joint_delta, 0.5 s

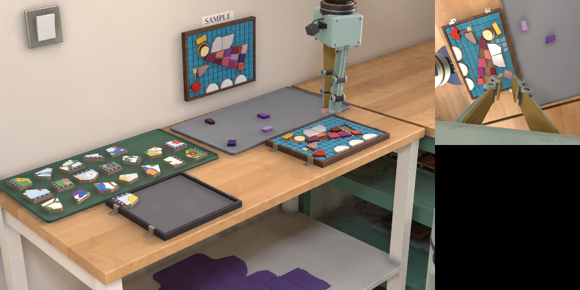R joints 14 21 127 2 31 -83, 583 -129 72, 2 1 -100, 92 -38 1, 25. Torso joints 28. Camera -598 1236 723, 71 -58 -39, -64 -76 -2

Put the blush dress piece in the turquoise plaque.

R528495547488468289497
